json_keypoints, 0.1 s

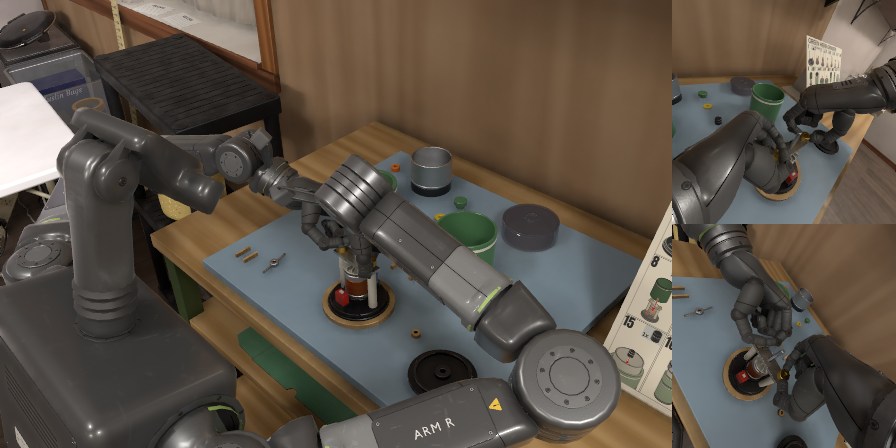R 438 -34 114, 0 0 -100, 88 48 0, 5, tips 17 33 106, 18 60 108, 7 45 63, -10 43 56, -22 42 51. L 434 21 114, -34 -75 -58, -91 42 -1, 0, tips 19 -42 104, 19 -54 105, 6 -44 70, -10 -41 62, -22 -40 56. Base. Camera -84 -587 745, 52 62 -59, 74 -67 -6
{"right": {"points": [438.1, -33.2, 234.1, 427.0, -39.6, 114.1, 448.9, -27.7, 114.0], "thumb": [17.0, 32.5, 106.3], "index": [18.0, 60.0, 108.3], "middle": [6.8, 45.0, 62.6], "ring": [-10.1, 42.6, 55.6], "little": [-21.8, 41.8, 51.2]}, "left": {"points": [473.9, 110.3, 183.0, 424.5, 25.0, 113.9, 442.7, 16.7, 114.1], "thumb": [19.5, -41.6, 104.0], "index": [19.3, -53.6, 104.8], "middle": [6.5, -43.6, 70.0], "ring": [-9.6, -41.0, 62.2], "little": [-21.5, -39.7, 56.2]}, "base": [0.0, 0.0, 0.000]}

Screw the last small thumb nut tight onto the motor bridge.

{"right": {"points": [438.5, -33.6, 232.1, 429.6, -38.9, 112.1, 447.1, -29.3, 112.0], "thumb": [17.1, 37.4, 104.2], "index": [19.2, 53.1, 105.3], "middle": [6.8, 45.0, 62.5], "ring": [-10.5, 42.1, 56.0], "little": [-21.3, 41.8, 51.3]}, "left": {"points": [473.2, 109.9, 176.1, 422.8, 25.1, 107.0, 441.2, 16.6, 107.0], "thumb": [17.5, -39.7, 105.0], "index": [19.3, -53.6, 106.8], "middle": [6.5, -43.6, 69.0], "ring": [-9.6, -41.0, 61.2], "little": [-20.7, -39.8, 56.4]}, "base": [0.2, -0.1, 0.000]}
